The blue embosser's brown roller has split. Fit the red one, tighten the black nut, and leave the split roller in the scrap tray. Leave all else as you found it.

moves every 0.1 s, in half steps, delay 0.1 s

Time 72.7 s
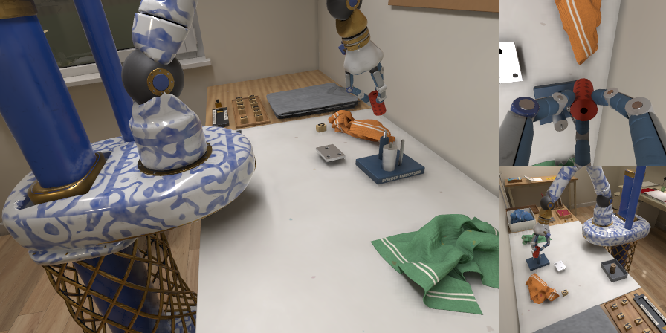C530 R574572444532594512587476457025t500481646i517510646m480511646e494464418

R544502414491540543500
R531516440490528541500
R520530464492516532500
R507530483494508519500
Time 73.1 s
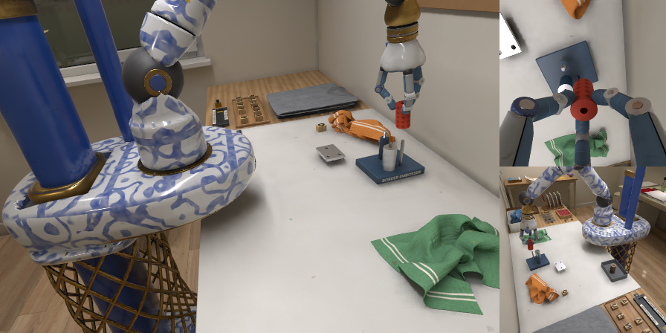C530 R581574427505600502578497438025t500481646i517510646m480511646e508476419

R500520494m514494494
R500508500
hold
hold
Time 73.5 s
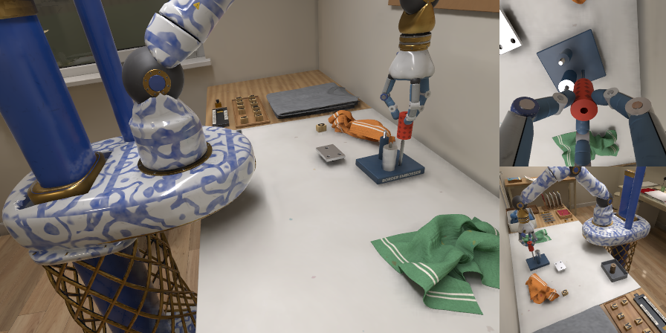C530 R582578426500600500577500436025t500481646i518510646m480512646e511478420

R498500501
hold
R498502501
R498506501
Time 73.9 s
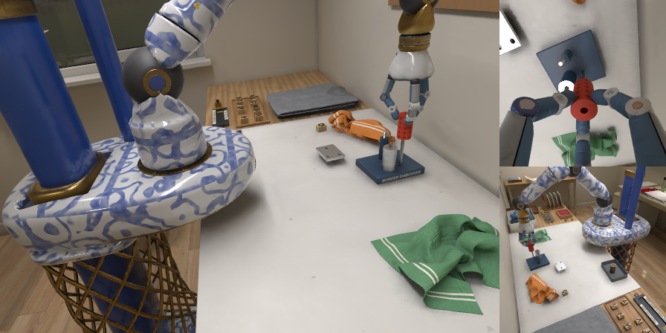C530 R582578426500600500577500436025t500481646i518510647m480512646e510478420

R498508501
R498510501
R498510501
R500510500
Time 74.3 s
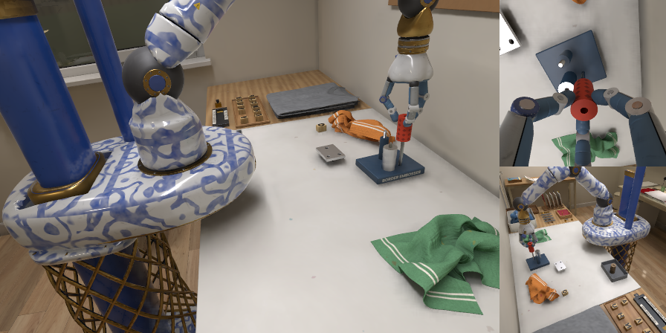C530 R581580426500600500577500436025t500481646i518510647m480512646e511479420

R499512498
R499512498
R500506500502500499500
hold
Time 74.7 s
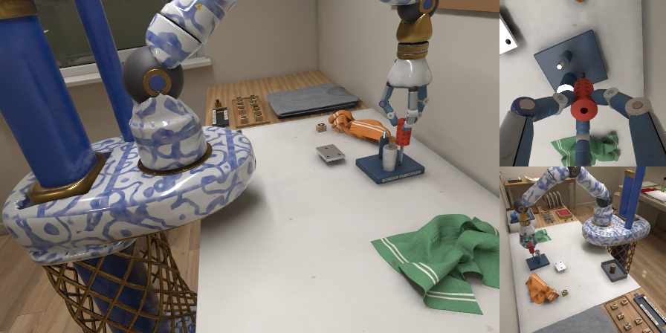C530 R581582426500600500577500436025t500481646i518510647m480512646e512480420

hold
R498500501t500510495m513492494
R498510501
R500522500
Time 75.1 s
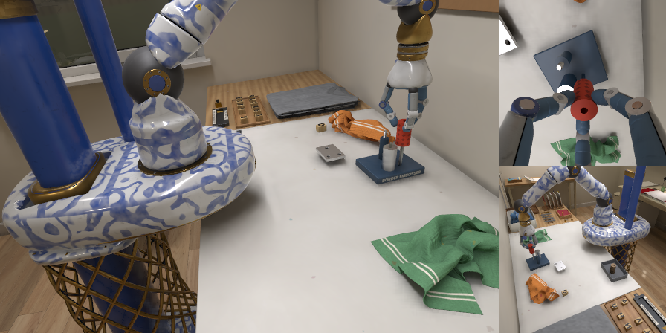C530 R581583426500600500577500436025t500481646i517511646m480511646e512480420

R500536500
R500546500
R500548500
R498544501
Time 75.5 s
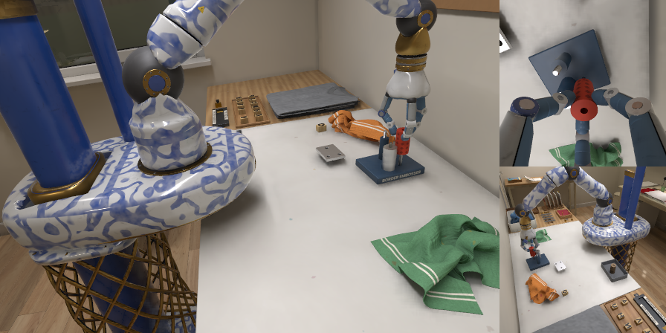C530 R582591426500600500577500436025t500481646i517511646m480511646e515484421

R498532501
R498522501
R500514500
R500508500
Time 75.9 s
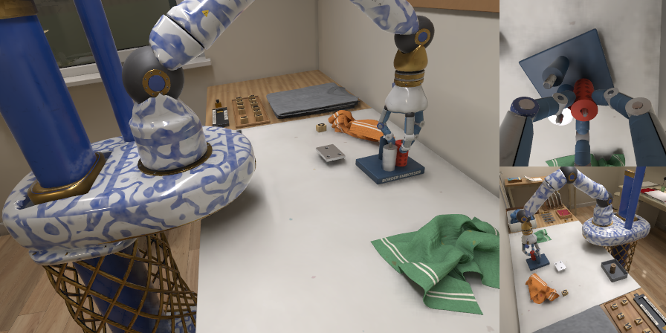C530 R581597426500600500577500436025t500482646i517511646m480511646e517487421

hold
hold
R500502500500498500500t500505498i493496497m507496497
Rt500499500i499500500m501500500
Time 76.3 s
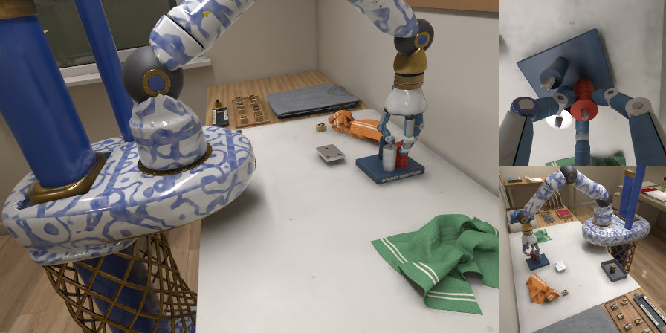C530 R582598426500600500577500436025t500481646i517511646m480511646e517487421

R498500501500496500500i501500500m499501500
Rt500498500i501501500m499501500
R500500500t500498500i502501500m499501500
R500494500t500497500i502501500m498501500
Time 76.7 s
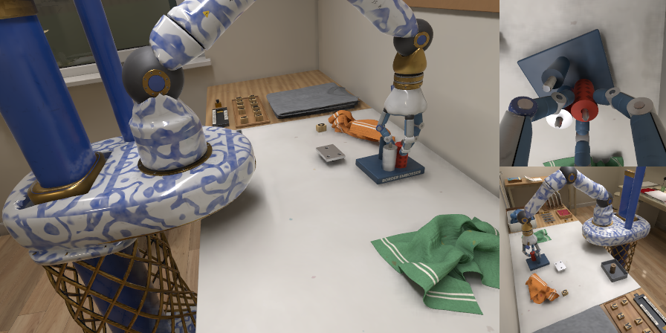C530 R581598426500600500578500438030t500479646i519512647m478512647e517487421

R500482500t500494500i505502500m495503500
R500468500
R500448500t500496501m498501500
R498436501m501500500
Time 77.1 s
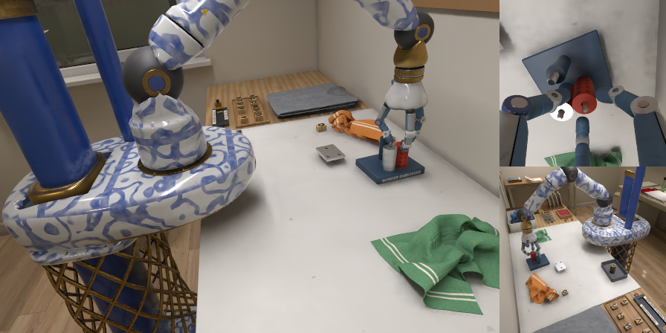C530 R581591426500600500578500437040t500474646i524514647m474515647e514483420

R484448507501496497500t500499500m502499500
R466472517504490492500t500499500
R440488534508484485500
R418496546510478480500
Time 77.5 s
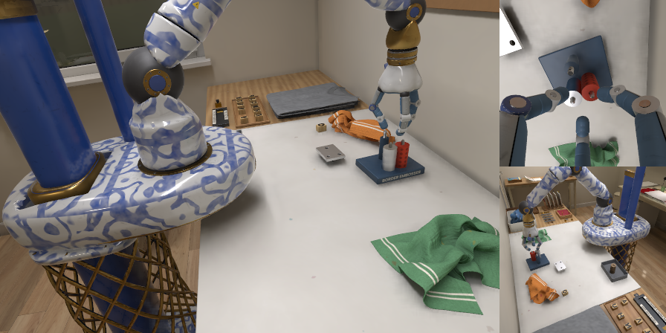C530 R575584430506600503582497443040t500472647i524514647m476514647e506474419

R398498554511474475500
R389504559510472472500
R391520559508472472500
R399538552507476475500
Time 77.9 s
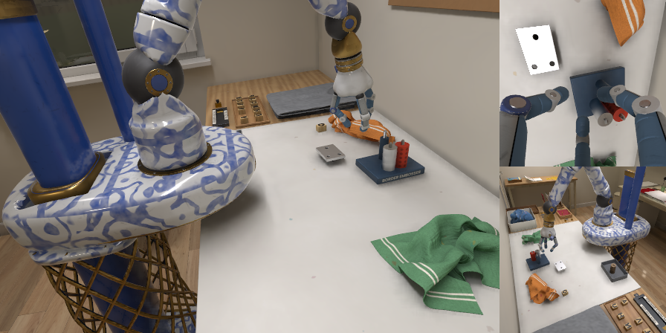C530 R553586442525596513589482459040t500472647i524514647m476514647e491462418

R424548539505482482500
R448550527504488486500
R473538515502492493500
R489524506
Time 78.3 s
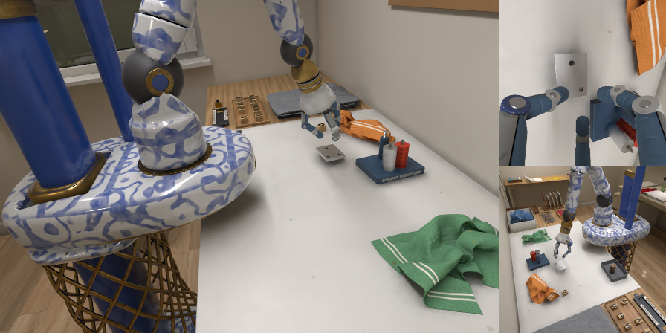C530 R541595449534592518591473468040t500472647i524514647m476514647e492463420

hold
R500504500
hold
hold
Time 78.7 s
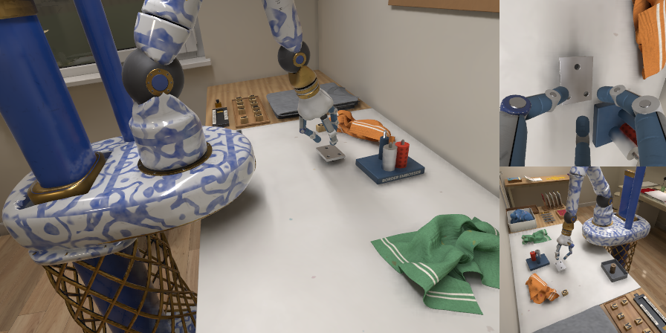C530 R541597449534592518591473468040t500472647i524514647m476514647e493464421

R504498501496500508500t500497500i502501500m498501500
R509500501491502518500t500492500i507504500m493504500
R515502506483502531500t500487500i512506500m488507500
R517506507478502541500t500485500i514508500m486508500
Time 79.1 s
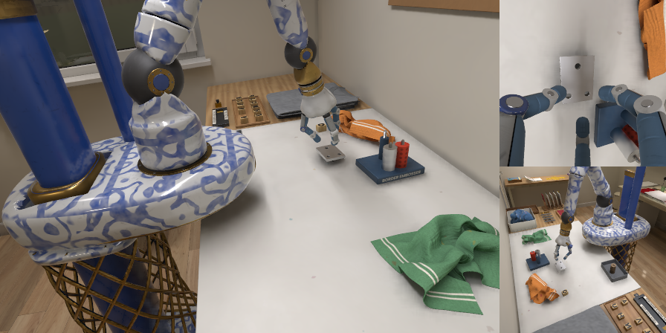C530 R542597449522597512593483469053t500465647i530517647m470517647e493466426

R515522508479502538500
R512542505482502529500
R505554503490500516500
R500554500
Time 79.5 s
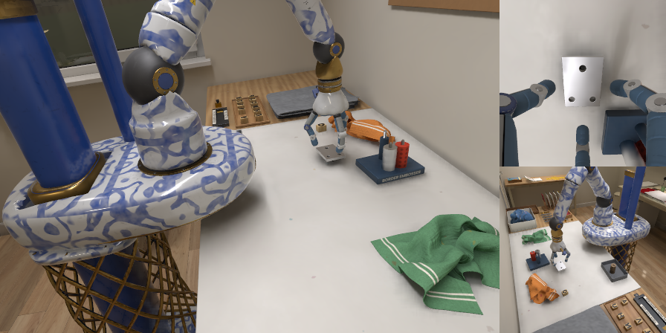C530 R544605450500600500595500469075t500455647i539523647m461523647e500476435

R499540498
R499524498500500500500
R500510500
hold
